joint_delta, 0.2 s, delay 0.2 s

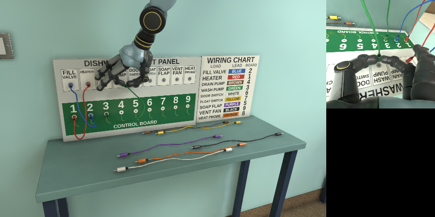R joints -11 45 2 102 -37 2 -25, 847 181 238, 49 11 -86, 21 95 24, 5, tips 0 -19 159, 30 95 176, 0 9 162, -30 94 177. Torso joints 705. Camera 118 626 450, 70 -62 -34, -66 -75 3

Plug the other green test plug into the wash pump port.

R498504498495498494499495t500509494i500498501m500486491r500497501
